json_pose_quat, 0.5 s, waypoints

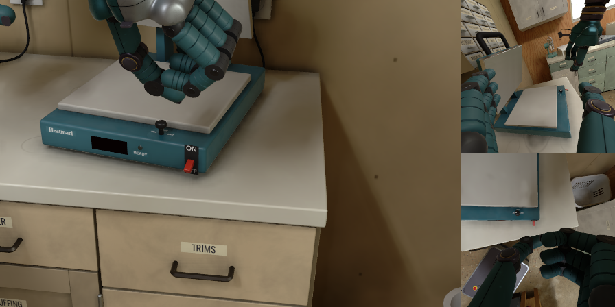R 691 -21 196, 36 10 -93, 55 -83 12, 0, tips 0 -1 232, 37 18 173, 0 18 173, -37 18 173. L 609 314 306, 74 -67 -7, -65 -69 -31, 202, tips 0 120 232, 37 -117 234, 0 -117 234, -37 -117 234. Camera 187 -755 559, 57 67 -47, 78 -63 3
{"right": {"position": [0.691, -0.021, 0.196], "rotation": [0.007, 0.936, 0.294, 0.191], "gripper": 0.000, "thumb": [0.000, -0.001, 0.232], "index": [0.037, 0.018, 0.173], "middle": [0.000, 0.018, 0.173], "ring": [-0.037, 0.018, 0.173]}, "left": {"position": [0.609, 0.314, 0.306], "rotation": [0.143, 0.633, -0.366, 0.667], "gripper": 0.202, "thumb": [0.000, 0.120, 0.232], "index": [0.037, -0.117, 0.234], "middle": [0.000, -0.117, 0.234], "ring": [-0.037, -0.117, 0.234]}}

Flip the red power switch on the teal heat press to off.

{"right": {"position": [0.683, -0.027, 0.214], "rotation": [0.005, 0.938, 0.295, 0.184], "thumb": [0.000, -0.001, 0.233]}, "left": {"position": [0.610, 0.314, 0.306], "rotation": [0.142, 0.633, -0.367, 0.667]}}
